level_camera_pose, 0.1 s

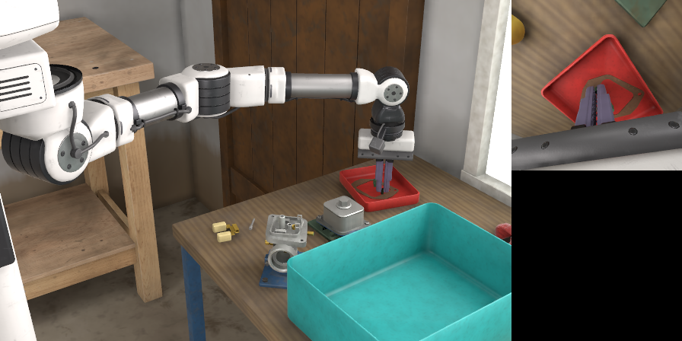R 249 729 1301, 0 100 1, -99 -1 16, 4. Base. Camera 758, -1 47 88, 100 3 0
R562682575500600501401499516004 B500500500

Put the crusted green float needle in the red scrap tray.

R562683575500600501401500516015
